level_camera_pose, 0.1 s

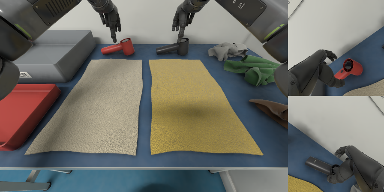R 152 156 517, 0 98 17, -2 -17 98, 76, tips 15 1 124, 24 93 126, 6 93 125, -10 41 66, -21 39 60. L -126 157 513, 0 99 17, 0 17 -99, 76, tips 15 -1 124, 24 -93 125, 6 -92 125, -10 -40 66, -22 -39 59. Base. Head 0 20. Camera 1034, 0 75 66, 100 0 0
R538539379500598517498483598076t500500500i500500500m500500500r500500500l500500500 L469539378500599517500517401076t500500500i500500500m500500500r500500500l500500500 B500500500 E500500

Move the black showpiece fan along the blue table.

R538545380500599517498483598077l501500500 L469545379500599517500517401077i500500499
